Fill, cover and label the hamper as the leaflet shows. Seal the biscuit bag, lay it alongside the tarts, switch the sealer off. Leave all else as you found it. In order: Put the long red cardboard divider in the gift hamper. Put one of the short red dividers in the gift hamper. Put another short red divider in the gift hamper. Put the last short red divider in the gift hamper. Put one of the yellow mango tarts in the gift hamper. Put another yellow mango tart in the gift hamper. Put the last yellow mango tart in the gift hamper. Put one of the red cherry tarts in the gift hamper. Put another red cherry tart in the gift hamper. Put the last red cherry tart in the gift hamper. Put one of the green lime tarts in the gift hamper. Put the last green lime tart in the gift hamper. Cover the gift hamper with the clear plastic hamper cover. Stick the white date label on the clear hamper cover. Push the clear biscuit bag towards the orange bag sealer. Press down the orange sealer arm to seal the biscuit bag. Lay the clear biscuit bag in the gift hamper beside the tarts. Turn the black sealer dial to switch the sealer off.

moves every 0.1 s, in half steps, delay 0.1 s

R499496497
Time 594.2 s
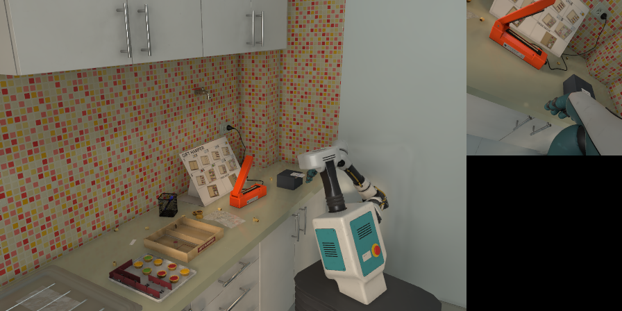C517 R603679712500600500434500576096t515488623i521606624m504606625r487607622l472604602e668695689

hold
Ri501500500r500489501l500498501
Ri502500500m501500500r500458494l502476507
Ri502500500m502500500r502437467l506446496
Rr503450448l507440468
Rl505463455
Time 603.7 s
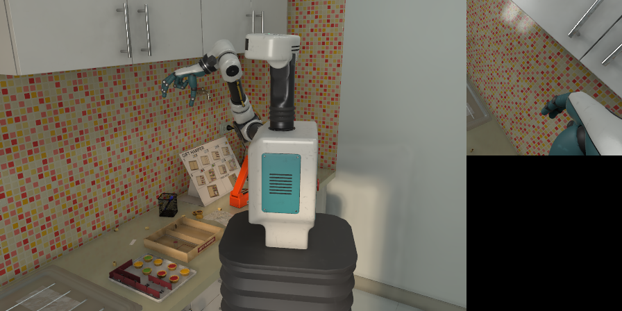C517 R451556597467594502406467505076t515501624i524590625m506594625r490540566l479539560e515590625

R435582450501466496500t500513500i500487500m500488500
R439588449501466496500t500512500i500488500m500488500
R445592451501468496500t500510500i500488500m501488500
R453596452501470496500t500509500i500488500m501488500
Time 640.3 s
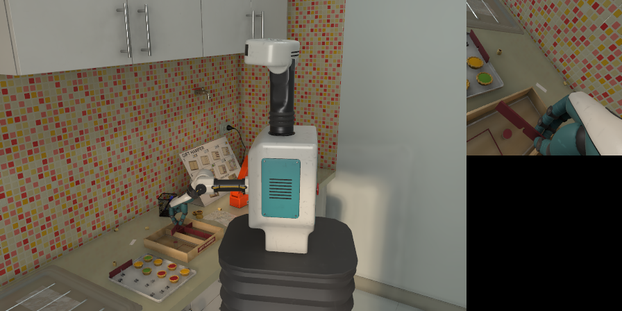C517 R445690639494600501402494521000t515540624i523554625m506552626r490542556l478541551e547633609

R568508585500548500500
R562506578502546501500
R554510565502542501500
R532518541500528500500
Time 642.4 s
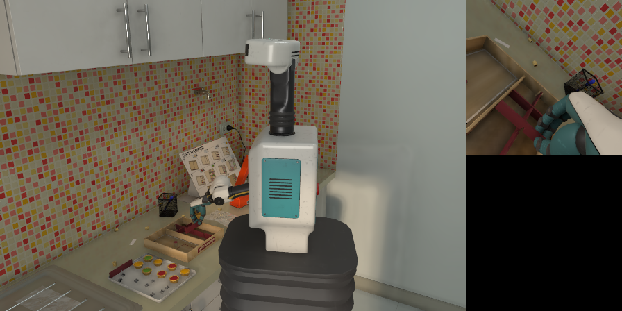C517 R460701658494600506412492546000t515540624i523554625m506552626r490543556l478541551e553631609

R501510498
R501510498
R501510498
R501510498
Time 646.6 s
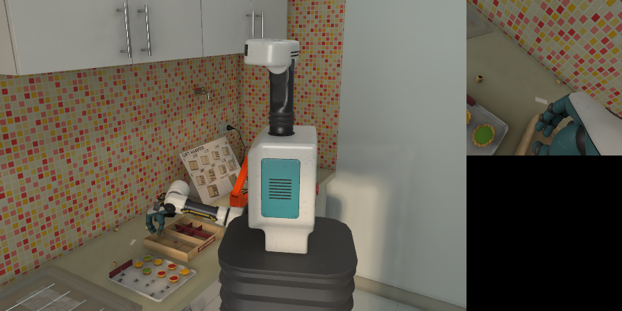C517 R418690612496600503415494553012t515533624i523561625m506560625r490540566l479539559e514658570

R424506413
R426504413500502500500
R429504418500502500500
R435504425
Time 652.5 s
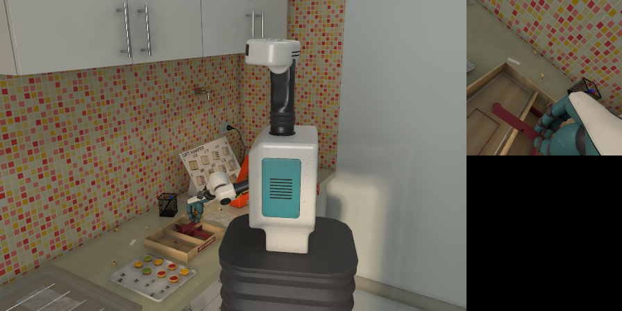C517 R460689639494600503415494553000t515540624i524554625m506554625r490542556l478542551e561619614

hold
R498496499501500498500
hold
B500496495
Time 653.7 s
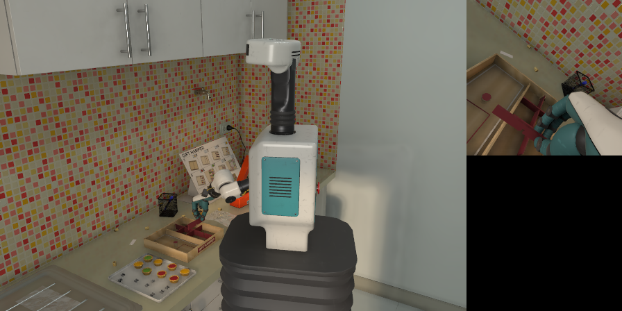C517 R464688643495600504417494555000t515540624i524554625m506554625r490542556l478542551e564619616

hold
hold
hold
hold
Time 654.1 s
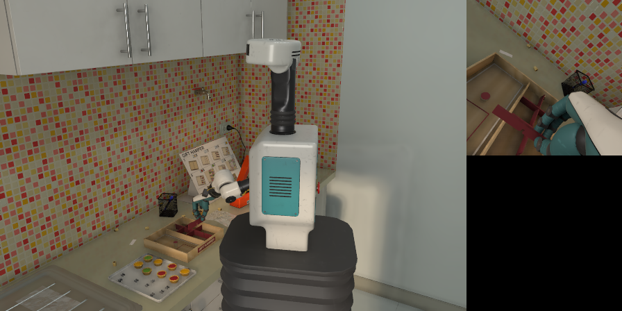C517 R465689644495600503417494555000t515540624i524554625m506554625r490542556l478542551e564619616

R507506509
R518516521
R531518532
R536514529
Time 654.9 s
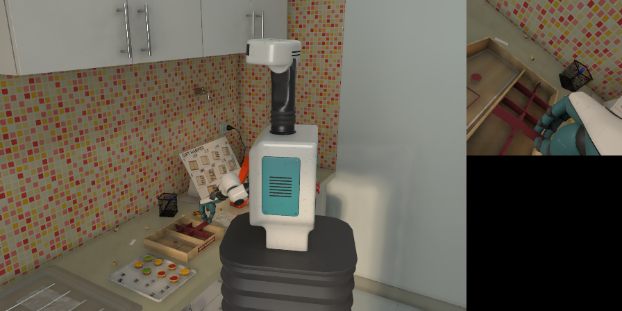C517 R471695650495600503417494555000t515540624i524554625m506554625r490542556l478542551e566617617

hold
hold
hold
R499498497
R498502495
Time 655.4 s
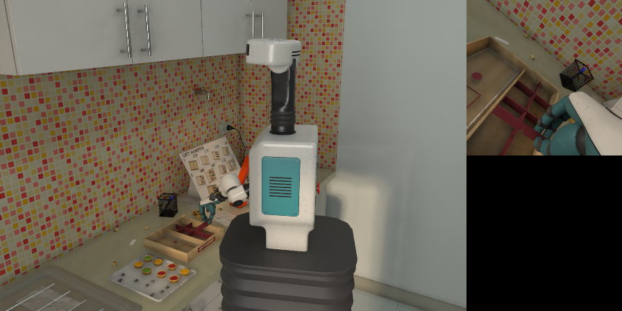C517 R471696650495600503417494555000t515540624i524554625m506554625r490542556l478542551e566617616

R498506495
R498508495502498501500
R499508496
R499508497
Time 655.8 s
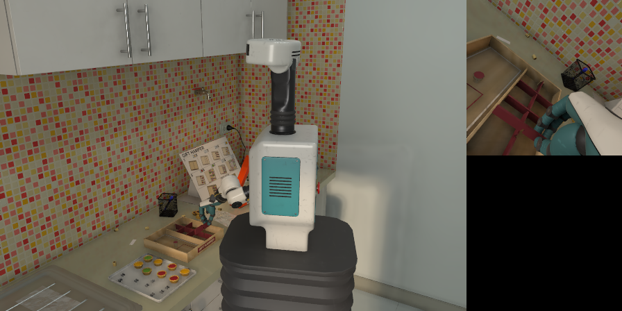C517 R471698649495600504416493554000t515540624i524554625m506554625r490542556l478542551e567622614

R498510499
R500510500
R502508501
R502506501
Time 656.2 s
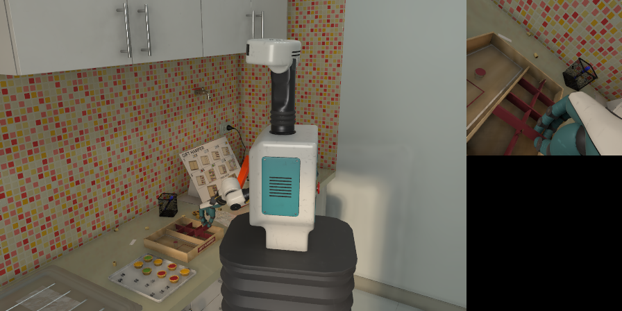C517 R471700649495600504416493554000t515540624i524554625m506554625r490542556l478542551e566625612

R502508501
R500510500
R499510497
R499510497
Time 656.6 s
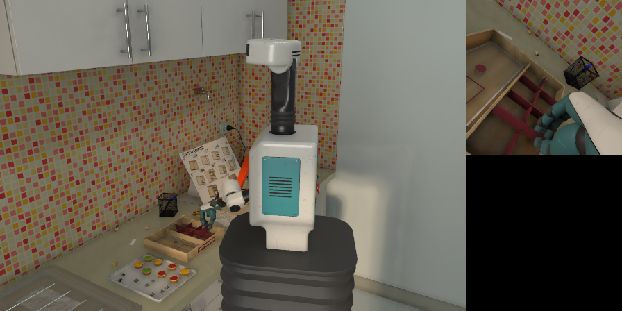C517 R471702650495600504416493554000t515540624i524554625m506554625r490542556l478542551e566628610

R499510497
R499510497
R499508497
R499508497
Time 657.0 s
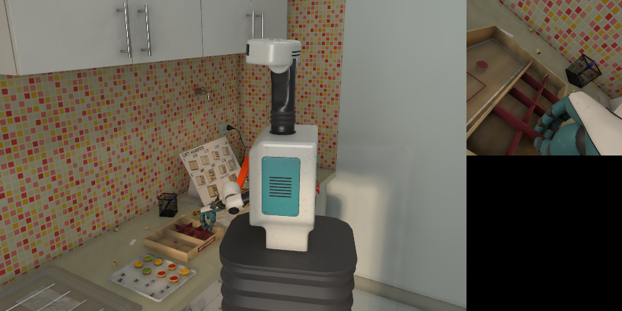C517 R471705650495600504416493554000t515540624i524554625m506554625r490542556l478542551e565631608

R498508499
R498510499
R499510497
R499506497
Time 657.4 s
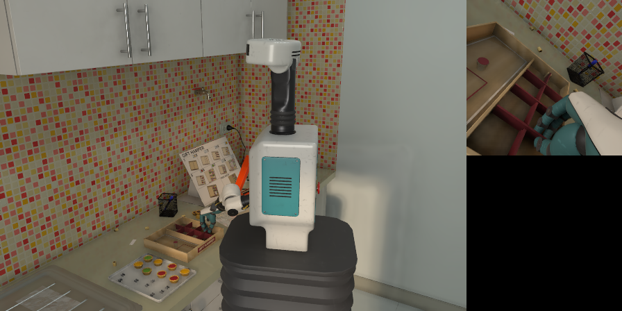C517 R471707650495600504416493554000t515540624i524554625m506554625r490542556l478542551e565634606

hold
hold
Rt500506498i499497499m500497499
Rt500501500i500499500m500499500
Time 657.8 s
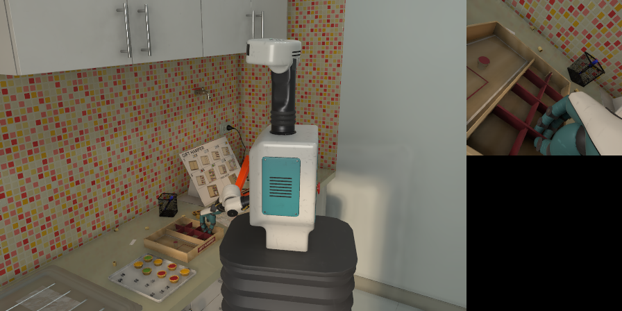C517 R471707650495600504416493554000t515540624i524554625m506553625r490542556l478542551e564634605

Rt500498500i500502500m500502500
Rt500496500i500504500m500504500
Rt500494500i500506500m500507500r500499502l500499501
Ri500505500r500499504l501498503
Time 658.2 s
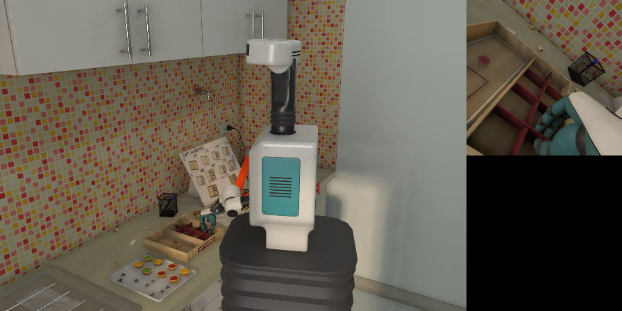C517 R471708650495600504416493554007t515536624i524558625m506558625r490542556l478541551e564634605

Rl501498505
Rr500499506
hold
Rr500500504l500500502
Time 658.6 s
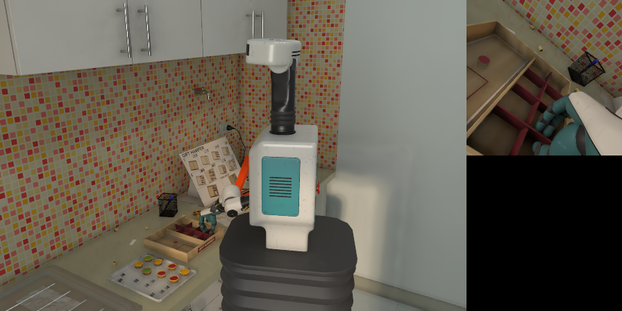C517 R471708650495600504416493554013t515533624i524560625m506561625r490540563l479539556e564634605

Rr500500502
Rr500500502l500500502
hold
Rl501500502
hold
R501488498
R501472498
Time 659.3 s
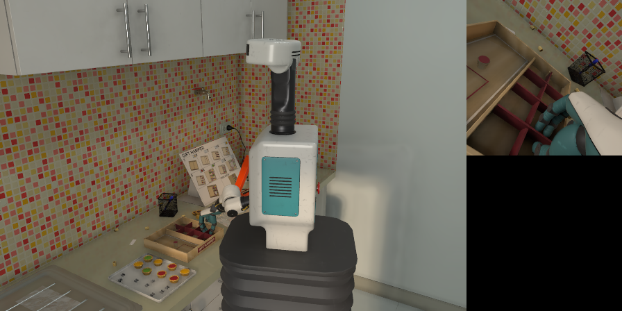C517 R471708650495600504416493554013t515533624i524560625m506561625r490540566l479539560e565634606

R500456500
R498444499
R499444497
R499452497
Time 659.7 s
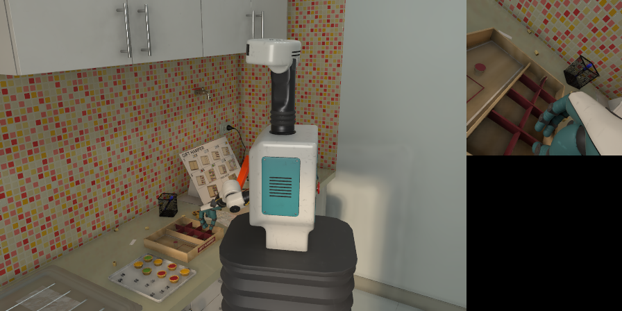C517 R471699650495600504416493554013t515533624i524560625m506561625r490540566l479539560e567622614

R499466497
hold
hold
hold
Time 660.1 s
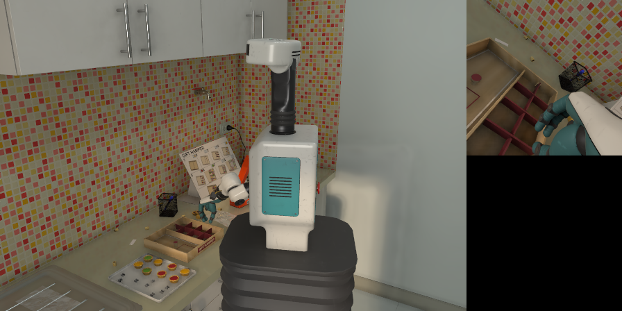C517 R471694650495600504416493554013t515533624i524560625m506561625r490540566l479539560e566614618

hold
Rt500499500i500502501
R499496497t500491502i500512503m500495496
Rt500476503i498528503m499482478
Rt500463500i495536499m500484462
Rt501466496i492531495m500491459
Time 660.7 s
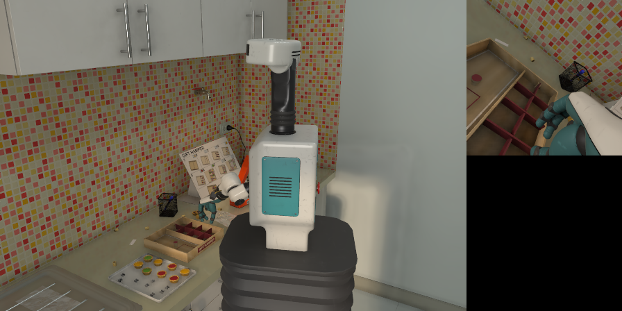C517 R471694650495600504416493554042t515510627i522588628m505544602r490540566l479539560e566614618

Rt501478496m501499476
Rm501499490
Rm501500495
hold
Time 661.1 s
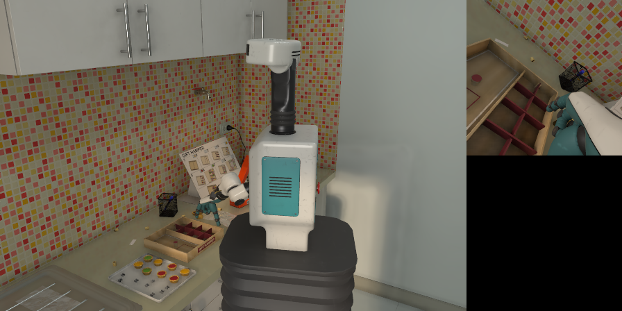C517 R471694650495600504416493554071t515488623i516605624m506543577r490540566l479539560e566614618

Rm500501498
Rt500502501i500498501
R492496487498496499500t500517501i500481502
R477492469499492497500t500516501i500482502
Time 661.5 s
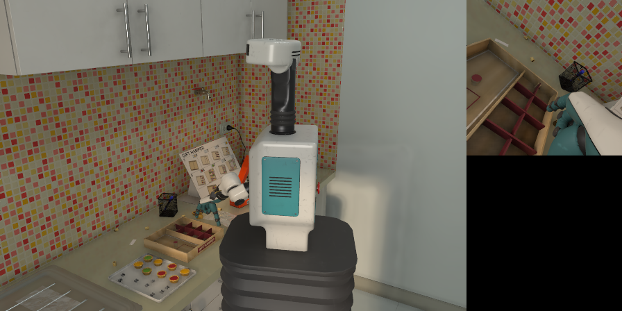C517 R471694649495600504416494554065t515491624i515599625m506544574r490540566l479539560e566614618

R457488447499486497500t500512500i500487500
R442484429501480498500t500506500i500490499
R433486418499478497500t500502498i500490500
R429486412499476497500t500501498i500494500
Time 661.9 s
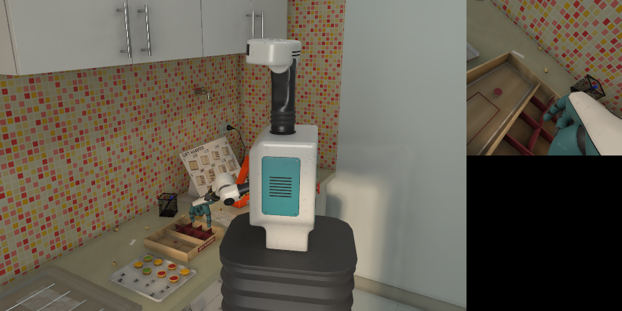C517 R459692635496600502409496542041t515506625i515579625m506544574r490540566l479539560e563629610

R426490409499476497500t500509499i500497500
R424492406499476497500t500503500i500497500
R426496407499476497500t500507500i500491499m500500498r500500498l500500498
R426500409499476497500i499500500m500500501r501500500l500499500
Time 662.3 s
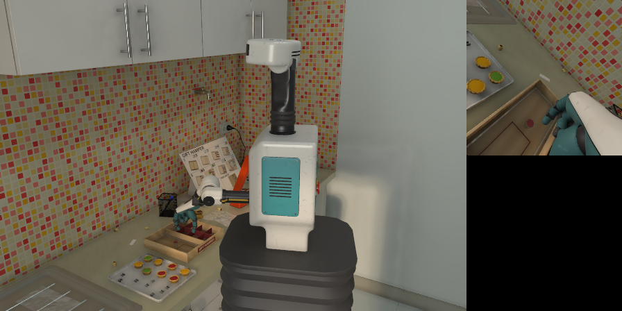C517 R446691619497600501404497528033t515511624i515575625m506544574r490540566l479539559e549650593

R426504409499476496500m500500501r500500501l500500501
R425508411499478497500t500502500m500500501r500500501l500500501
R430508414501480498500i500502500
R436510421501480498500t500501500
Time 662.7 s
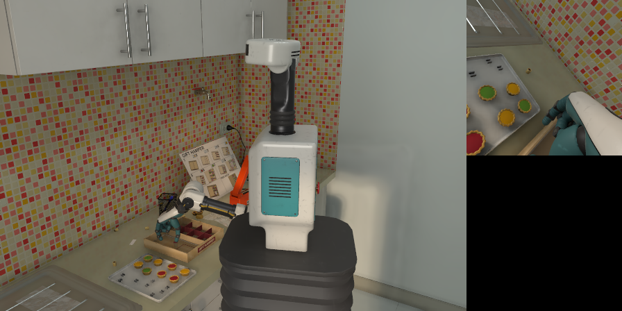C517 R432693601499600500401499513031t515515624i515578625m506544574r490540566l479539560e530660574

R453516439501484498500
R475526468
R493524489500498500500
hold
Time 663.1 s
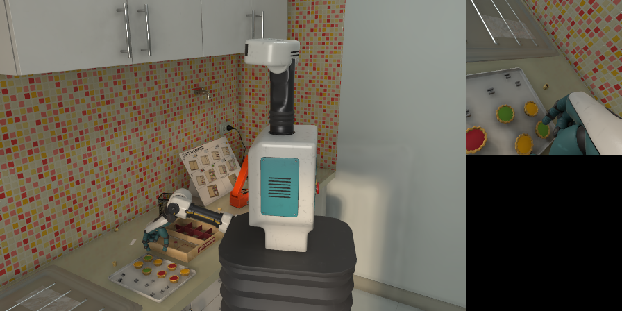C517 R425697593501600500400501506031t515515624i515578625m506544574r490540566l479539560e522661565

R501500498
hold
hold
R503512497
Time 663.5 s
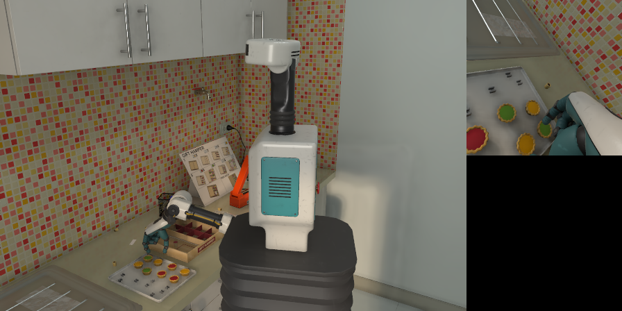C517 R425698593500600500400500506031t515515624i515578625m506544574r490540566l479539560e522661565

R503528497
R505540498
R501538498
R501536498
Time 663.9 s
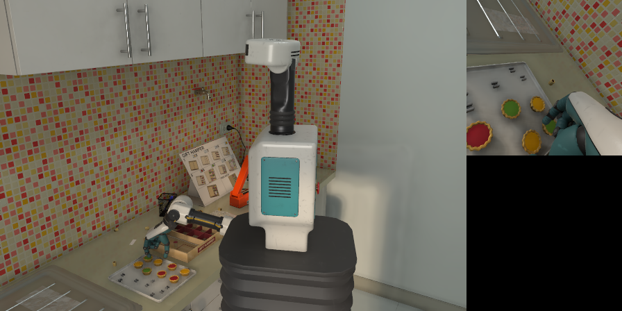C517 R426705593501600500400501506031t515515624i515578625m506544574r490540566l479539560e523662564

R499528497
R501516498
hold
hold
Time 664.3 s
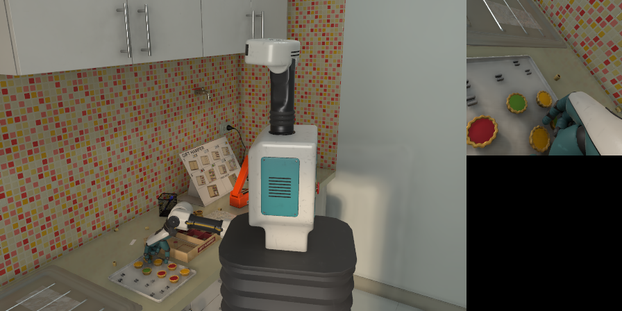C517 R426709593500600500400500506031t515515624i515578625m506544574r490540566l479539560e523662563

hold
Rt500505500i500495500
hold
Rt500505500i500495500
Rt500504500i500495500
Rt500504500
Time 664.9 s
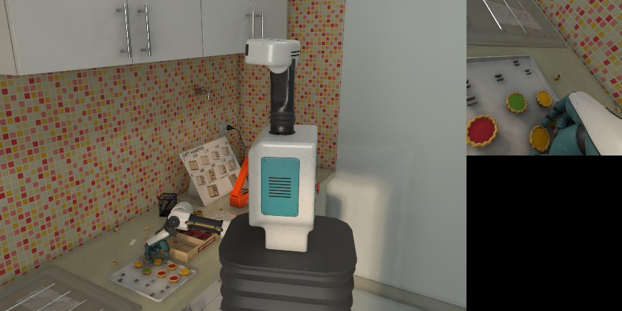C517 R426709593500600500400500506023t515521624i515573625m506543574r490540566l479539560e523662563

Rt500504500i500496500
Rt500503499m500500499r500500499l500500499
Rt500503499i501496499m500500497r500500497l500500498
Rt500505499i501494499m500500497l501500497
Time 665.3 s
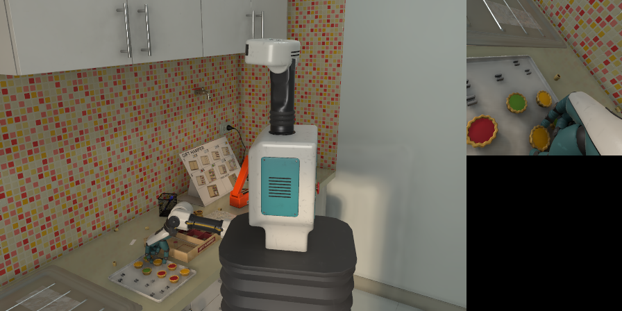C517 R426709593500600500400500506020t515523624i515571626m506543574r490540566l478539559e523662563

Rm500500497r500500497
Rm500500497r500500497l501501498
Rm500500497l500501498
Rr500501498
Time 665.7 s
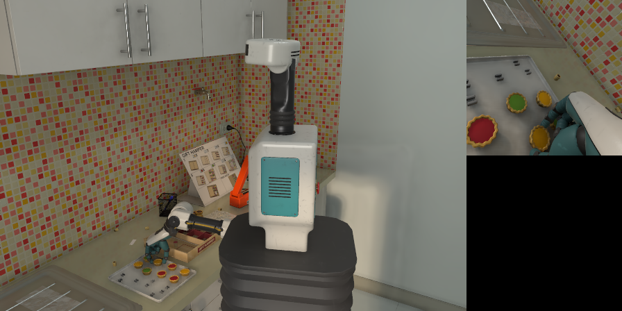C517 R426709593500600500400500506019t515523624i515570625m506543569r490540562l479540556e523662563

R501494498
R501476498
R500456500500502500500
R501442515500512500500
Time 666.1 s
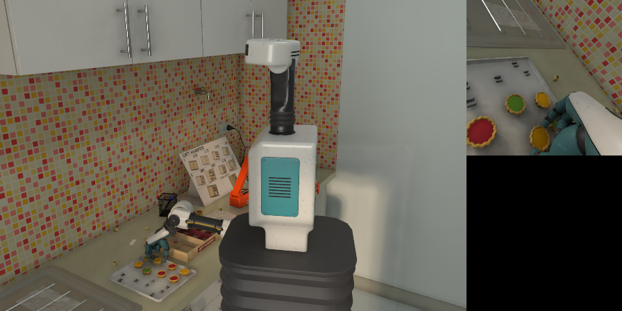C517 R426704593500600500400500507019t515523624i515570625m506543568r490541560l479540555e523662564

R505440534500524500500
R508442562500536500500
R512448582500544500500
R515456598500550500500
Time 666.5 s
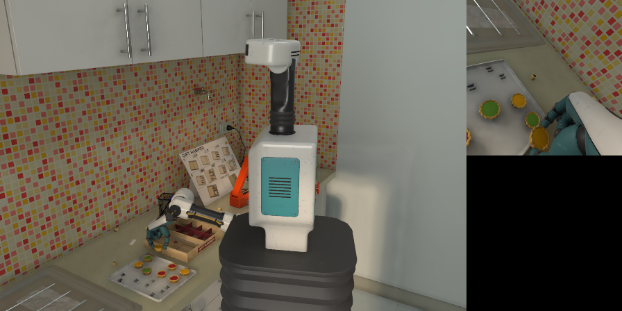C517 R427694604500600500404500528019t515523624i515570625m506543568r490541560l479540555e523660571

R519466600500550500500
R520476600500550500500
R522484603501550498500
R522492603501548498500
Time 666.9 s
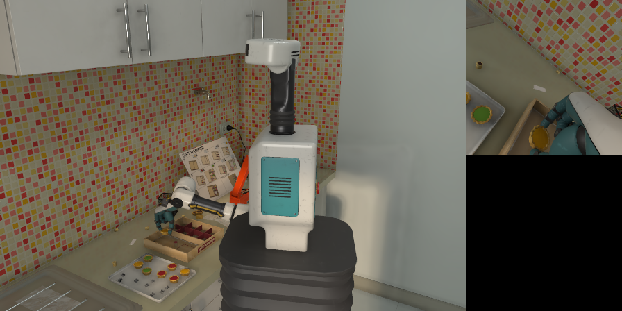C517 R431689625500600499419501559019t515523624i515570625m506543568r490541560l479540555e524656582

R524498603502548501500
R526502602502548501500
R529506601502550501500
R527506600501550498500
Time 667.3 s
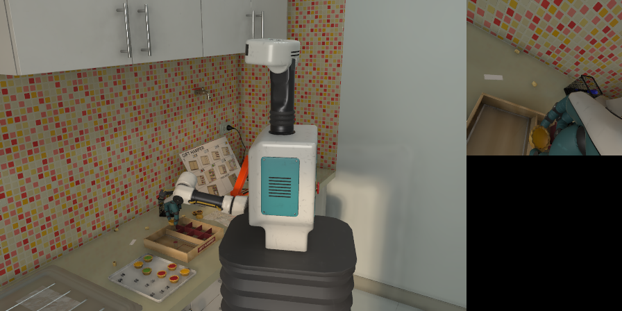C517 R436690646500600499444501583019t515523624i515570625m506543568r490541560l479540555e522651590

R527508600501548498500
R524506591502546501500
R523508580502542501500
R514514551502530501500
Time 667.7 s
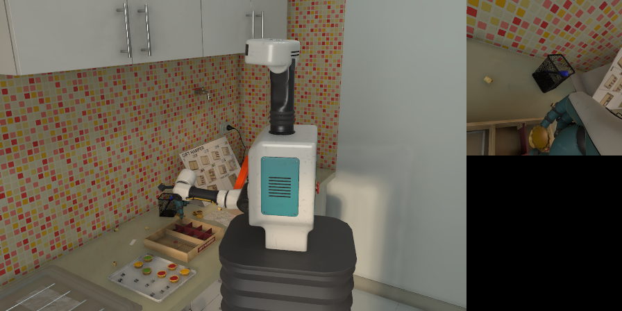C517 R441693665499600499473501596019t515523624i515570625m506543568r490541560l479540555e515646596

R507520523503516499500
R503516503
Rt501505499i500495499m500501499l500500499
R501496498
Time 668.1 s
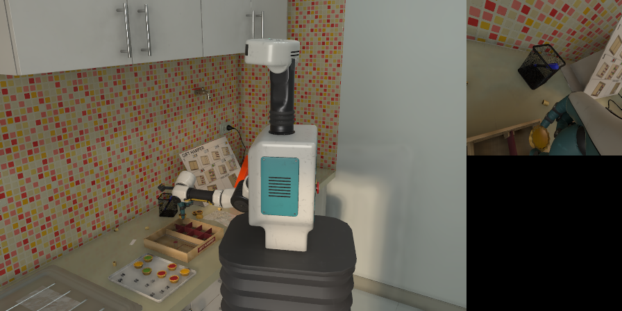C517 R442696669500600500480500598019t515523624i515570625m506544568r490541560l479540555e512645595

hold
hold
R503508497
R503520497
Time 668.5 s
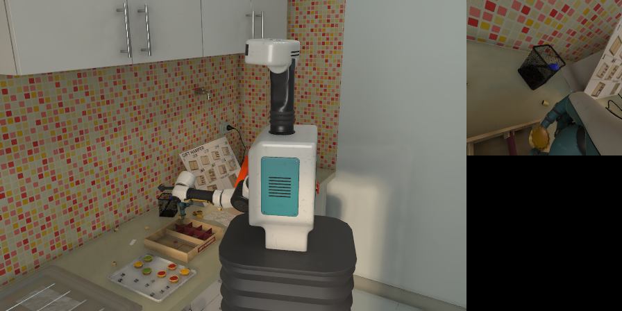C517 R442696669500600500480500598020t516523624i515570625m506544567r490541560l479540554e511645595

R503528497
R501524498
R503524497
R501522496
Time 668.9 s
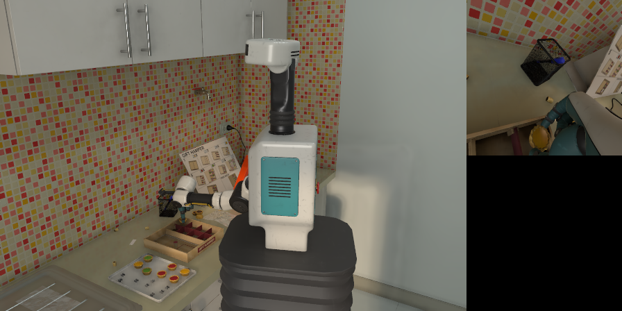C517 R442703669500600500480500598020t516523624i515570625m506544567r490541560l479540554e510645594

R501512496
hold
hold
R503496499
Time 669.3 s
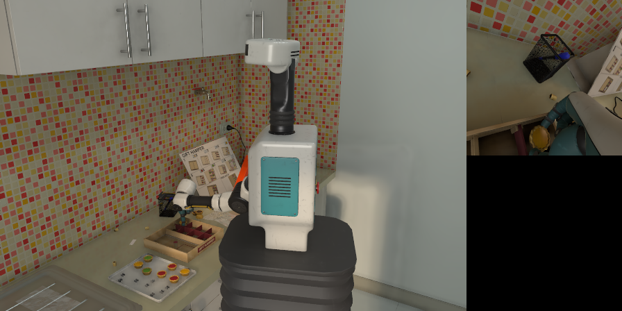C517 R442705669500600500480500598020t516523624i515570625m506544567r490541560l479540554e509645593

hold
Rt500502500i500497500
Rt501500500i500499500
R501494498t500498500i500502500
